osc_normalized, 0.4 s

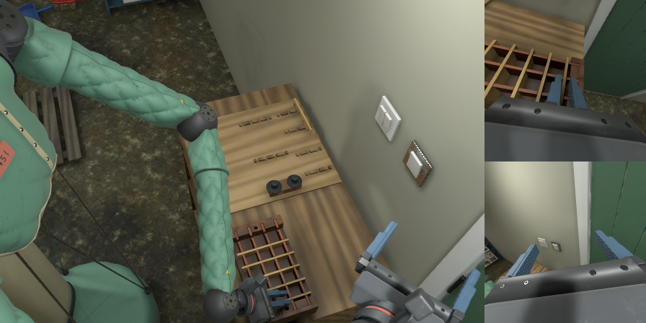R 879 -307 691, 65 75 -12, 76 -65 7, 110. L 733 -160 77, 79 24 -57, 29 -96 0, 15. Camera 611 -566 1285, 1 58 -81, 100 -2 0

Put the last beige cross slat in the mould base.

[0.001, 0.003, 0.000, 0.000, 0.000, 0.000, -1.00, 0.062, 0.369, 0.155, 0.005, 0.005, -0.215, 0.56]
